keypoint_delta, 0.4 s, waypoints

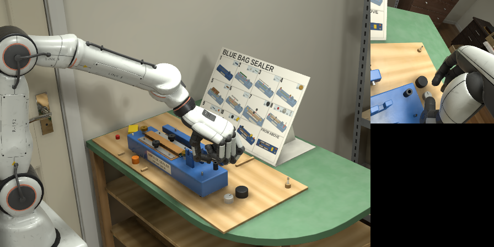R 45 850 1450, 0 100 0, 97 0 -23, 15, tips 24 41 154, 25 93 157, 9 62 105, -14 57 94, -31 55 85. Base. Camera 960, -2 44 90, 100 5 0

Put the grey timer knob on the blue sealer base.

R524558457509501492502500507t499500500i500500500m500500500r500500500l500500500 B500500500
